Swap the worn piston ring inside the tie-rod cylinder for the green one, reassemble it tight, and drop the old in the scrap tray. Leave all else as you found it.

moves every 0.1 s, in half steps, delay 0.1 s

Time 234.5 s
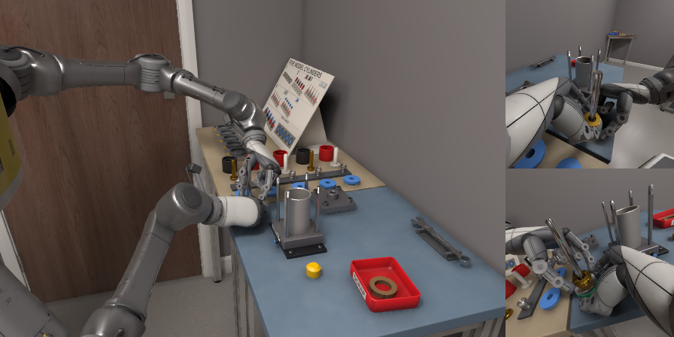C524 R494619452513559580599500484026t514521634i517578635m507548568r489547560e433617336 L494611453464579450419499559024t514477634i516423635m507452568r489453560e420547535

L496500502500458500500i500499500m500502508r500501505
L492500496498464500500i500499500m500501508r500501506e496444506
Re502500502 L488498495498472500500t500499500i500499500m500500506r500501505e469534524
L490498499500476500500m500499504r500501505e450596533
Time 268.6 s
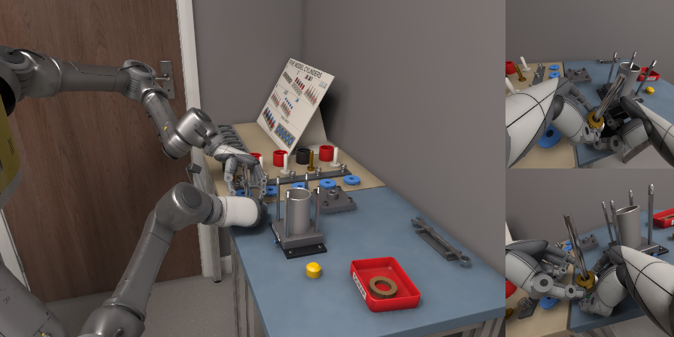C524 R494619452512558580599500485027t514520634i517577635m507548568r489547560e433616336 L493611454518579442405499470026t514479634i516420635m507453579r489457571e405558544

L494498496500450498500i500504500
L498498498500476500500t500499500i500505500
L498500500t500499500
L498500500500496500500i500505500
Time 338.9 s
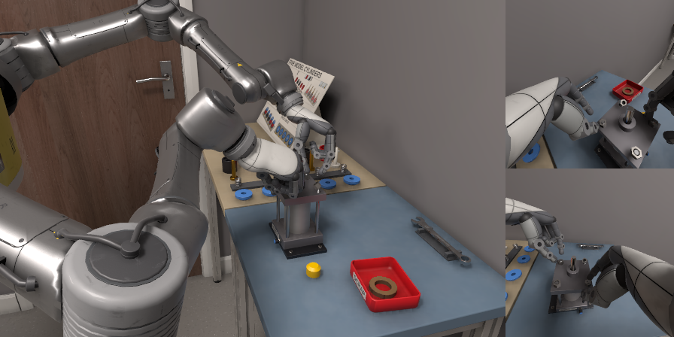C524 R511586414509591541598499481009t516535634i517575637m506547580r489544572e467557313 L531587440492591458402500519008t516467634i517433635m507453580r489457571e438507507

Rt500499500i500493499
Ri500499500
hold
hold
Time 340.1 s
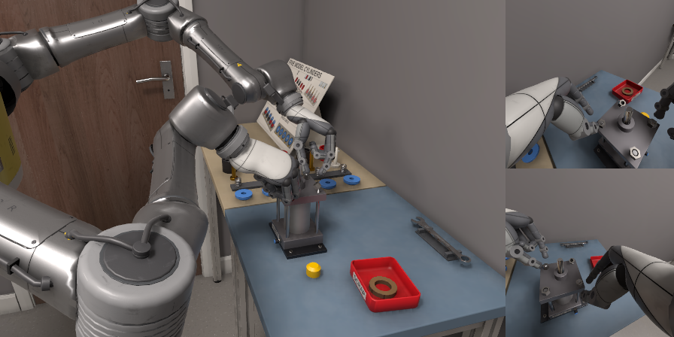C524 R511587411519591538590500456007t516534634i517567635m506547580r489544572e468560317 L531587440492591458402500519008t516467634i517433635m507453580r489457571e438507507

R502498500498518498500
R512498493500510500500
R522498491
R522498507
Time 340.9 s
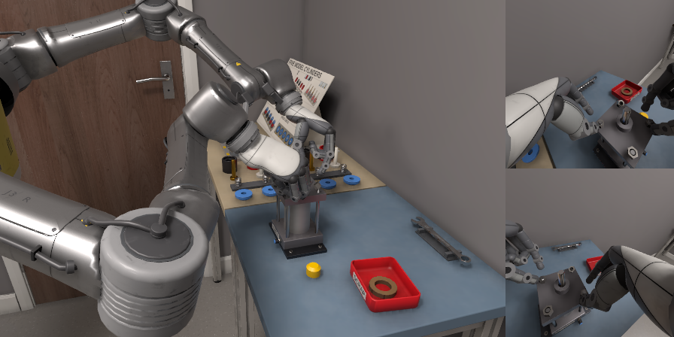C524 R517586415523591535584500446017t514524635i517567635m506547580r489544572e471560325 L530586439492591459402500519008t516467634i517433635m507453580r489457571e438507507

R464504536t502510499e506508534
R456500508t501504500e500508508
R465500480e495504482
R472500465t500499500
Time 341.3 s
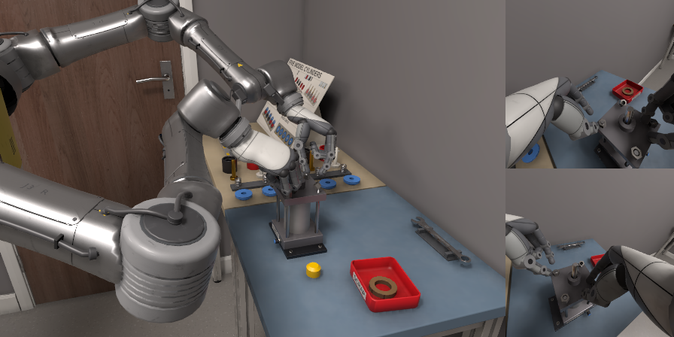C524 R512586420524590535584499445004t516537634i517568636m506547580r489544572e472561330 L531587440492591458402500519008t516467634i517433635m507453580r489457571e438507507

R472502463t500497500
R477500477i499491498
Rt500497500i500493498
R498500500i500499499
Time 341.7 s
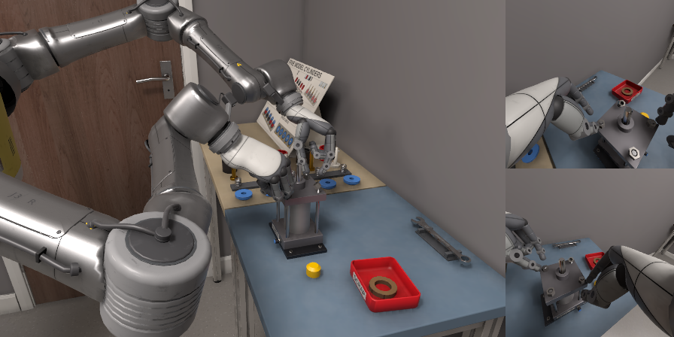C524 R508586414524590535584499445006t516535634i517568635m506547580r489544572e470561325 L531586440492591459402500519008t516467634i517433635m507453580r489457571e438507507

Ri500501500
hold
hold
R498486492500492500500 L492486506500496500500
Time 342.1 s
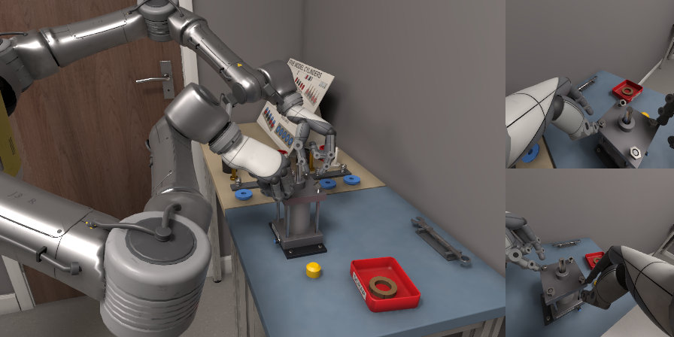C524 R509587414523591535584500445007t516534634i517567635m506547580r489544572e470562325 L531587440492591458402500519008t516467634i517433635m507453580r489457571e438507507

R499476488500486500500 L489476515500488500500
R508478492500480500500 L483476511502482498500e487448489
R516484497500474500500 L470484500500478500500
R520486499500472500500 L462490494500476502500e486508533
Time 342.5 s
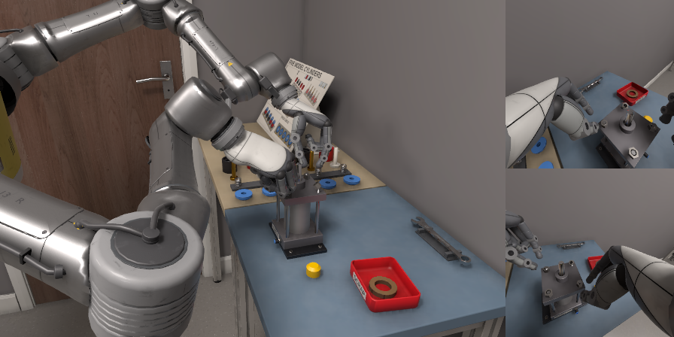C524 R510583412519591537590500455007t516534634i517568635m506547580r489544572e470559320 L529582442497591459400501510008t516467634i517433635m507453580r489457571e436499506

R524486503500468500500 L462490496498470502500e484528545
R528486505502464500500 L462486496498466500500e486526539
R530486500502462500500 L460488494498464498500e491520526
R530486499502460498500 L460492492500466500500e497514514
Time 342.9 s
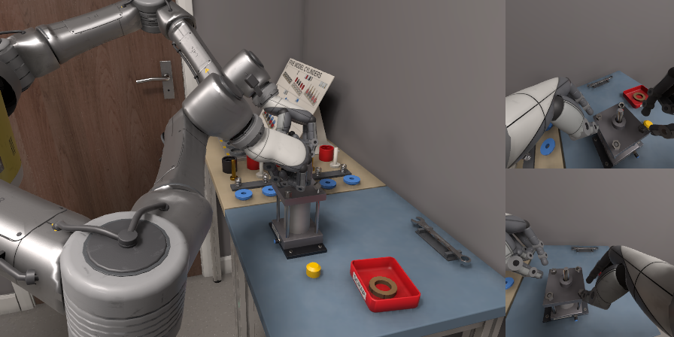C524 R515581413509591540598500479007t516534634i517568635m506547580r489544572e468555313 L522580441506591458401500486008t516467634i517433635m507453580r489457571e432502515

R530490500502460498500 L459498490500466500500e502512504
R532494502502462500500 L460506492500466500500e506510496
R532496502502462500500 L460512494500466502500e509508490
R530500502502462500500 L460514494500466502500e513508483
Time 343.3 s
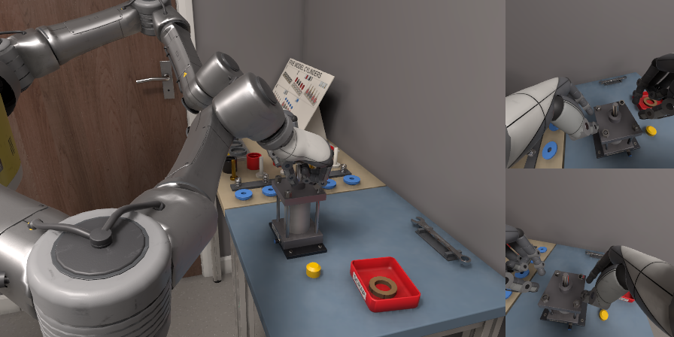C524 R522580413496591541600500508007t516534634i517568635m506547580r489544572e466551308 L514580439518590461408501461008t516467634i517433635m507453580r489457571e431504517

R530502502500462500500 L462516492500466502500e517506477
R530504502500462498500 L466520492500468502500e521508473
R530508502502462498500 L481522489502478502500
R530510504502462500500 L495522486502488502500
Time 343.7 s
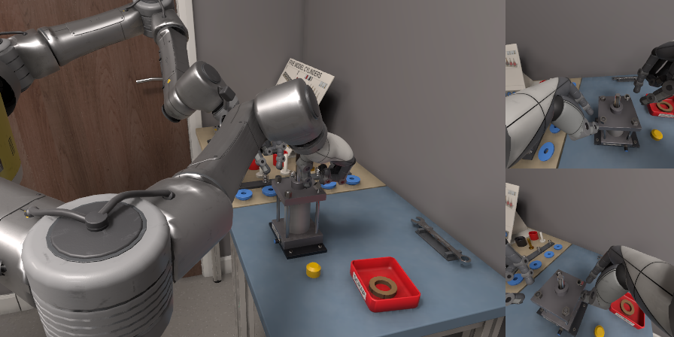C524 R528581414485591539593500536007t516534634i517568635m506547580r489544572e467547308 L507584438526590466420500440008t516467634i517433635m507453580r489457571e434506514

R530512504500462500500 L500514492
R524512507500466500500 L498504498
R511514513500476500500
R499516514500486498500
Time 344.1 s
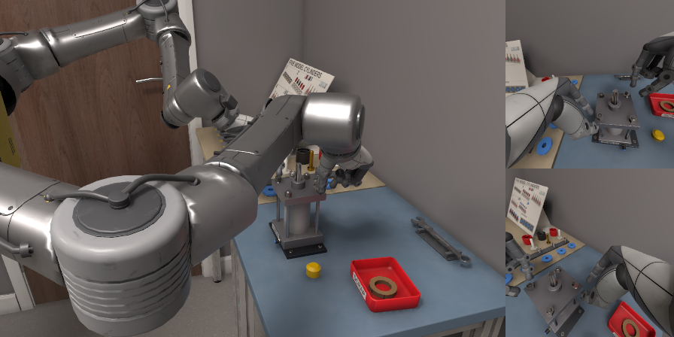C524 R534584414474591534580500560007t516534634i517568635m506547580r489544572e469545313 L507586436526591467422500437008t516467634i517433635m507453580r489457571e436507510

R496508508
hold
R496498502500500500500
hold
hold
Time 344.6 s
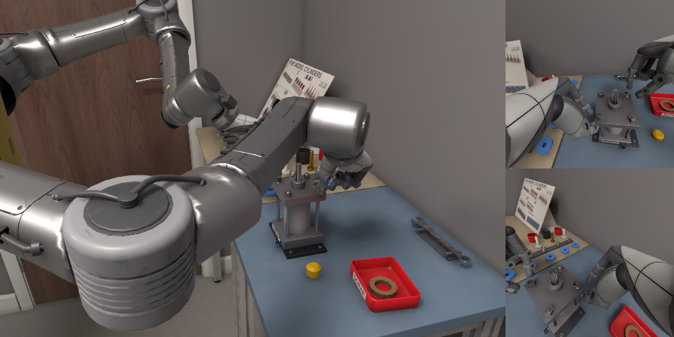C524 R534586416474591533578500563007t516534634i517568635m506547580r489544572e470546315 L507586436526591467422500437008t516467634i517433635m507453580r489457571e436507510

hold
hold
L498498502
hold
R498498500
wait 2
R496496502496496494500t500498500i500502500
R496496504493490488500t499494500i499506500
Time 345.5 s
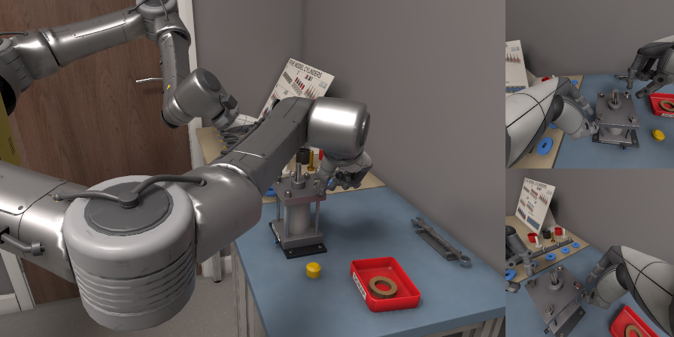C524 R534586416474591532578500563007t516534634i517568635m506547580r489544572e470547315 L507586436526591467422500437008t516467634i517433635m507453580r489457571e436507510

R496496508489484485500
R494494508487480481500
R494494508485478479500
R494494506485478477500
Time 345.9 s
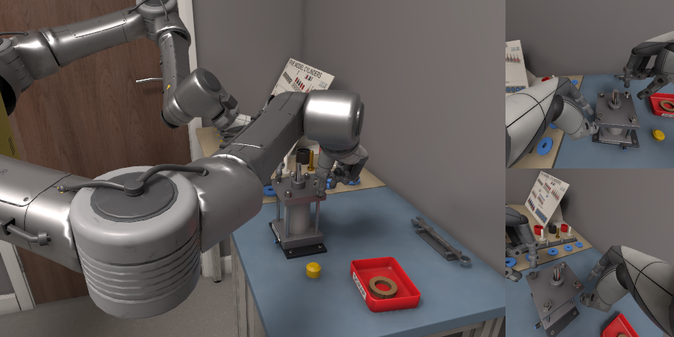C524 R534586417482596522569496573016t515528634i516573635m506547580r489544572e471545317 L507586436526591467422500437008t516467634i517433635m507453580r489457571e436507510

R494494508485476477500
R494496508485476477500
R494496508485478479500
R494496506487478479500
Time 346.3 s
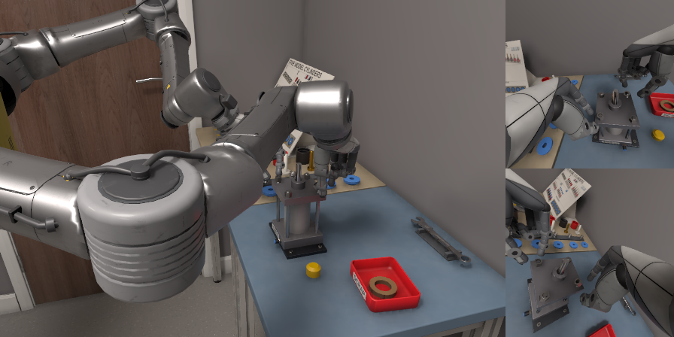C524 R534585418497600508554495584016t515528634i516573635m506547580r489544572e472543319 L507586436526591467422500437008t516467634i517433635m507453580r489457571e436507510

R494496506487478477500
R492496506485478477500
R492496508485478479500
R492498508485478479500e505488512
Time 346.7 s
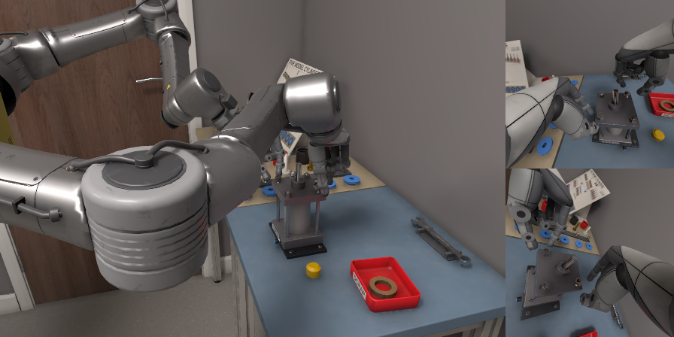C524 R534585418513599498539496592016t515528634i516573635m506547580r489544572e473541320 L507586436526591467422500437008t516467634i517433635m507453580r489457571e436507510

R488498507489482483500
R488496505493488486500
R484498505496494494500
R480500505
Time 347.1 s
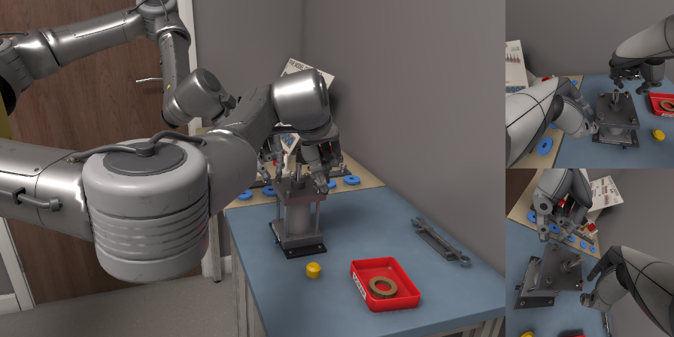C524 R533585420525597493527500596016t515528634i516573635m506547580r489544572e473539321 L507586436526591467422500437008t516467634i517433635m507453580r489457571e436507510

R480500505500500500500
R482500505
R488500503
hold
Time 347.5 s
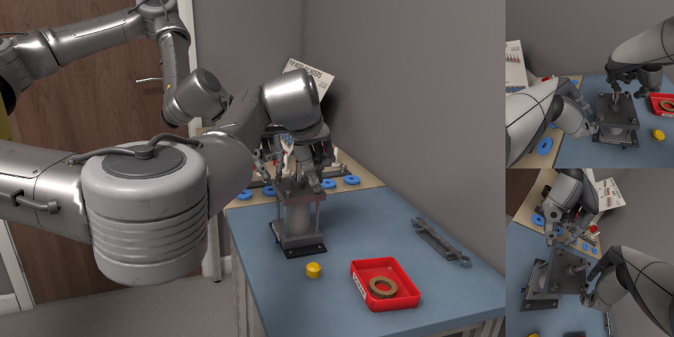C524 R529585421525597493527500596016t515528634i516573635m506547580r489544572e473540320 L507586436526591467422500437008t516467634i517433635m507453580r489457571e436507510

hold
hold
R496498502t500503500i500498500
Rt500502500
R496498502t500506499i501494499m500500497r500500497
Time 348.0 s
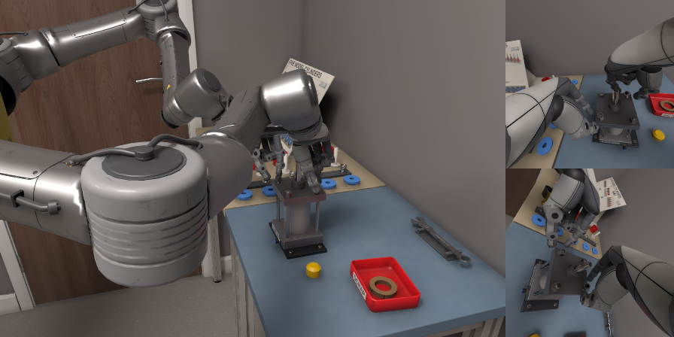C524 R529585421525597493527500596015t515529634i516572635m506547580r489544572e473540320 L507586436526591467422500437008t516467634i517433635m507453580r489457571e436507510

Rt500501500i500499500m500500501r500499500
Rt501503500i500497500m500500501
Rt500501501r500500501
Rt500502501i500497501
Rt500503500i500496500
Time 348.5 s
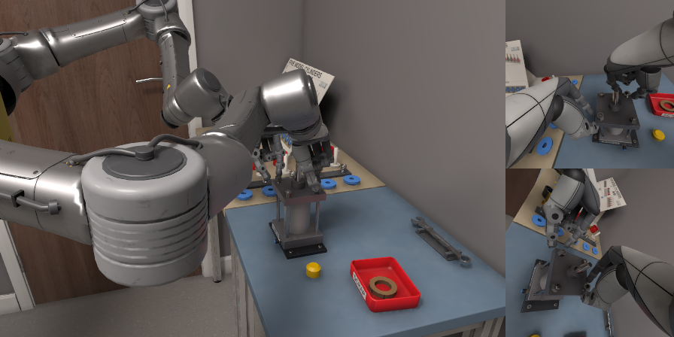C524 R529585421525597493527500596009t516533634i517569635m507547580r489543571e473540320 L507586436526591467422500437008t516467634i517433635m507453580r489457571e436507510

Rt501505500i500495500
Rt501505500i501494500
hold
Rt500502499i500498499
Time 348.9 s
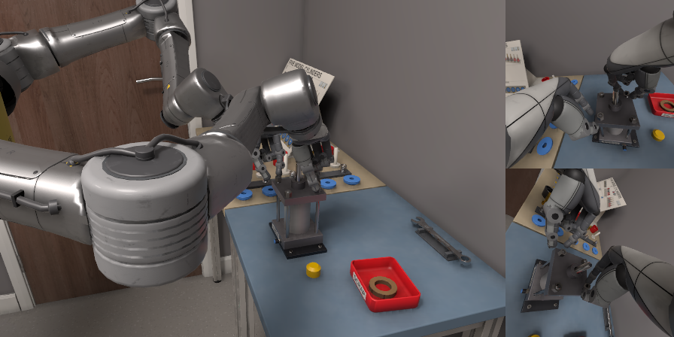C524 R529585421525597493527500596004t516536635i517565636m507547580r489544571e473540320 L507586436526591467422500437008t516467634i517433635m507453580r489457571e436507510

Rt500506498i500494498m500500498r500500498
Rt501507497i501493497m500500496r500500497
Rt501508498i501493498r500500497
Rt501507498m500500497r500500497
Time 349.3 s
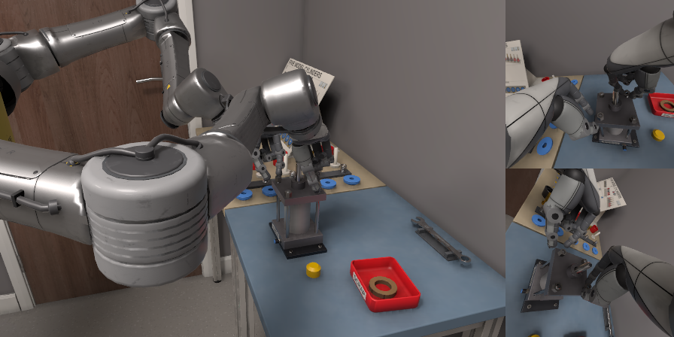C524 R529585421525597493527500596002t516537634i517563635m507547579r489544569e473540320 L507586436526591467422500437008t516467634i517433635m507453580r489457571e436507510

Rt501507498m500500497r500500497
Rt501507498m500500497r500500497
Rt501507498m500500497r500501497
Rt500507498m500500497r500501497
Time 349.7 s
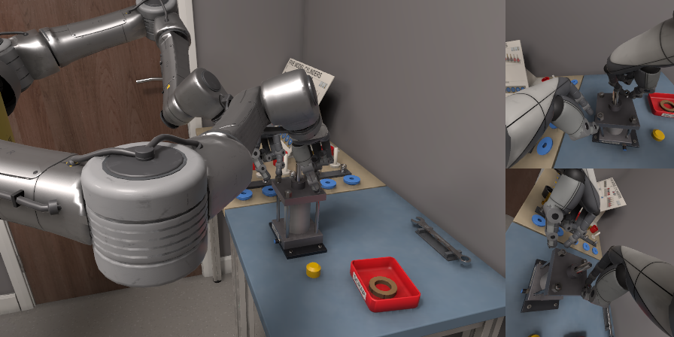C524 R529585421525597493527500596002t516537634i517563635m507548575r489544566e473540320 L507586436526591467422500437008t516467634i517433635m507453580r489457571e436507510

hold
R498498500502500506500t500507498m500500497r500501498
R500496500507500514500
R502494500509500518500
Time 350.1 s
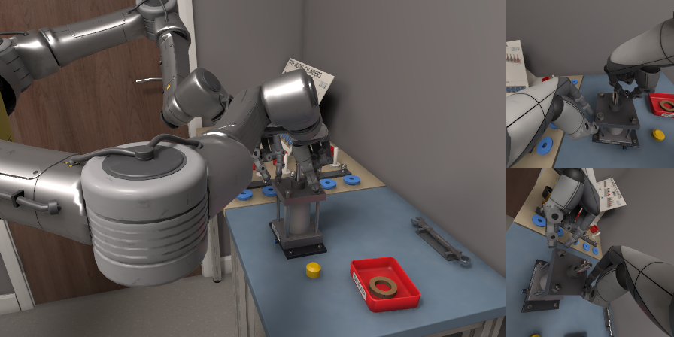C524 R529585421523597494527500596002t516537634i517563635m507548572r489545563e473540320 L507586436526591467422500437008t516467634i517433635m507453580r489457571e436507510

R502494498511500519500
R504496498511500523500
R504498498511500525500
R504496498513500525500
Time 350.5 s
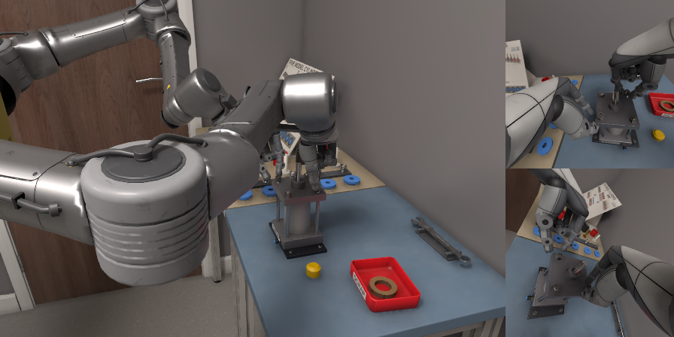C524 R529585421508600501527497596002t516537634i517563635m507548570r489545562e473540321 L507586436526591467422500437008t516467634i517433635m507453580r489457571e436507510

R504496498513500525500
R504498498513500525500
R502498498513500525500
R502498498511500523500
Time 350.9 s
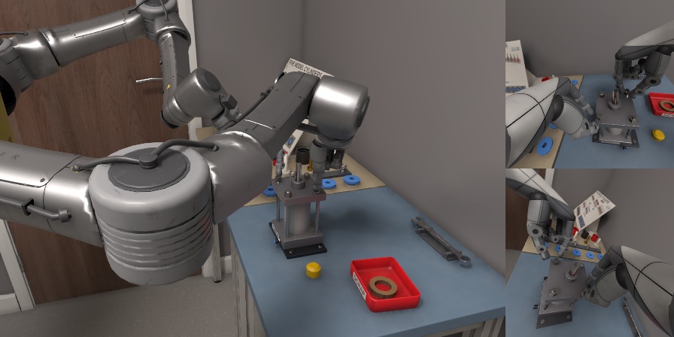C524 R530585420489599511528492596002t516537634i517563635m507548570r489545562e474542323 L507586436526591467422500437008t516467634i517433635m507453580r489457571e436507510

R504498498509500522500
R504498498509500520500
R500498500509500516500
R498498500504502508500
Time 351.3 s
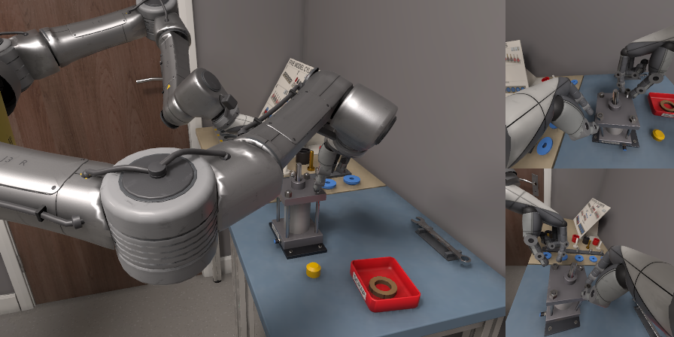C524 R530584420473594519529489595002t516537634i517563635m507548570r489545562e474545327 L507586436526591467422500437008t516467634i517433635m507453580r489457571e436507510

R498498500
hold
hold
R498498502498500500500
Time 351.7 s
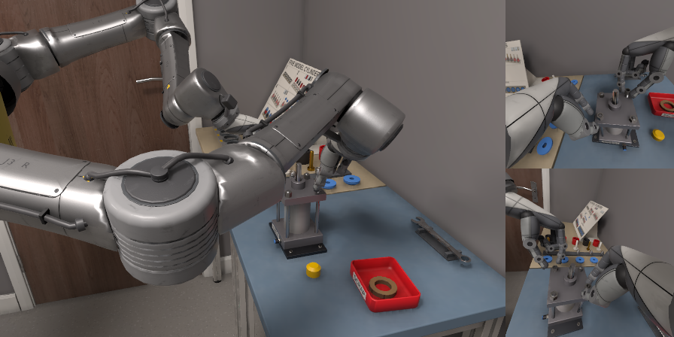C524 R530584420470593521531488594002t516537634i517563635m507548570r489545562e474546327 L507586436526591467422500437008t516467634i517433635m507453580r489457571e436507510

R498496502494500502500
R498496502490500502500
R496498502
R496500500
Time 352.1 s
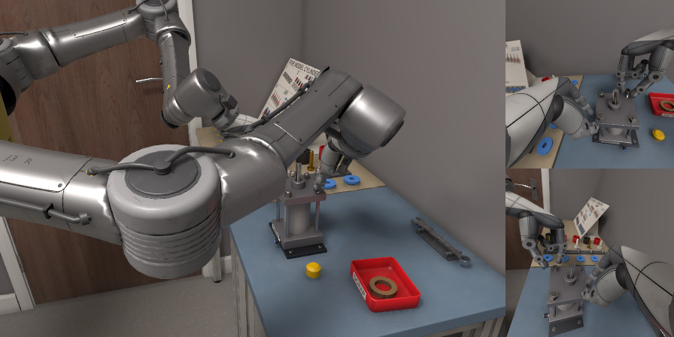C524 R530584420468593518531492595002t516537634i517563635m507548570r489545562e475544329 L507586436526591467422500437008t516467634i517433635m507453580r489457571e436507510

R496504498
R498504500
R498504502
R498504502
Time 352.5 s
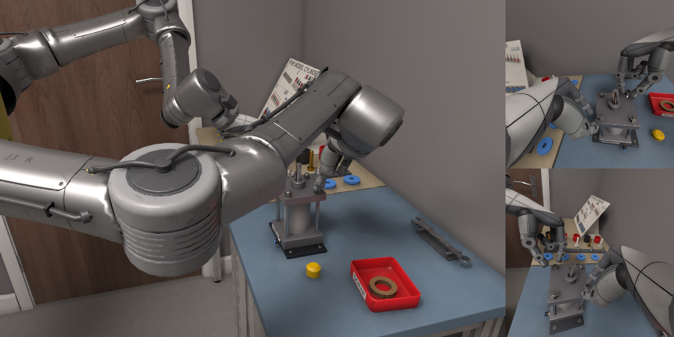C524 R530585420468593517531493595002t516537634i517563635m507548570r489545562e475545329 L507586436526591467422500437008t516467634i517433635m507453580r489457571e436507510

hold
R496498500
hold
hold
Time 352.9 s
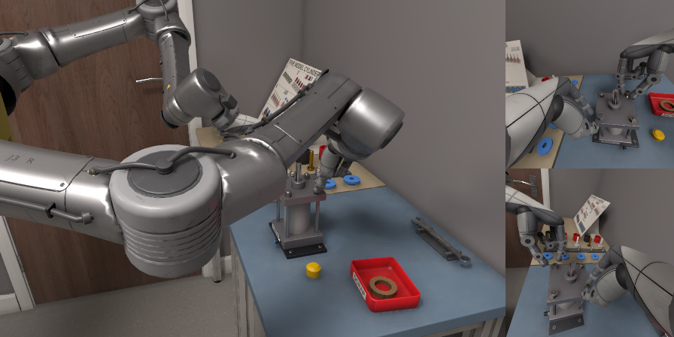C524 R530586420468593517531493595002t516537634i517563635m507548570r489545562e475545329 L507586436526591467422500437008t516467634i517433635m507453580r489457571e436507510

Rt500505499i501495499
Rt500502500i500498500
Rt500499500i500501500
hold
